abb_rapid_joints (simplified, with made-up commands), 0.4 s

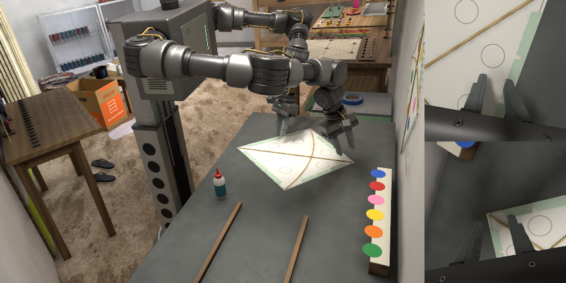R joints 83 5 -103 65 -65 -14 21, 645 -62 70, 28 3 -96, -75 -62 -24, 38. L joints 80 21 -108 109 -56 -6 35, 402 65 43, -14 -30 -94, -68 73 -13, 27. Torso joints 755. Base. Camera 651 -1077 713, -38 78 -50, 92 36 -14
T_ROB_R: MoveAbsJ [83.1,5.1,-102.5,65.3,-65.4,-13.8,21.3], v10, fine, tool0;
T_ROB_R: g_MoveTo 38.0;
T_ROB_L: MoveAbsJ [79.8,21.4,-107.5,109.1,-56.0,-6.0,35.3], v10, fine, tool0;
T_ROB_L: g_MoveTo 27.1;
Set_torso [754.7];
Set_base [0.0,0.0,0.0];

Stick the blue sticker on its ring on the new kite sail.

T_ROB_R: MoveAbsJ [80.2,13.6,-98.6,78.4,-60.4,-37.9,55.5], v150, fine, tool0;
T_ROB_R: g_MoveTo 21.8;
T_ROB_L: MoveAbsJ [73.2,38.1,-100.4,100.3,-45.5,3.7,47.7], v300, fine, tool0;
T_ROB_L: g_MoveTo 0.0;
Set_torso [753.7];
Set_base [-0.1,0.0,0.0];
